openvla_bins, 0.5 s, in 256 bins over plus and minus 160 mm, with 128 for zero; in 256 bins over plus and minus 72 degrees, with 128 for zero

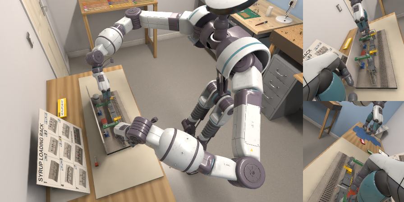R -274 -21 1279, 3 71 70, 29 67 -68, 3, tips 22 41 154, 24 73 155, 9 55 85. L -123 200 1008, 1 68 73, 80 44 -41, 7, tips 24 -38 133, 26 -78 136, 9 -54 93. Base. Camera 1958, -1 -68 -74

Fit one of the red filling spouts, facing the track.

128 130 132 129 127 127 0 128 128 128 128 128 128 128 128 128 128 128 128 128 128 128 15 128 128 128 128 128 128 128 128 128 128 128 128
